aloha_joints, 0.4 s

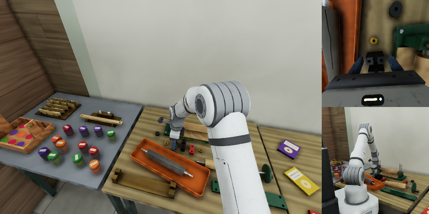R joints -38 43 97 0 41 116, 508 349 41, -1 0 -100, 98 21 -1, 72. Torso joints 481. Camera 0 188 728, 69 34 -63, 44 -90 0
[-0.662, 0.752, 1.685, 0.001, 0.710, 2.017, 0.65, 0.481]

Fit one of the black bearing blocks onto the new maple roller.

[-0.661, 0.756, 1.684, 0.001, 0.707, 2.017, 0.37, 0.481]
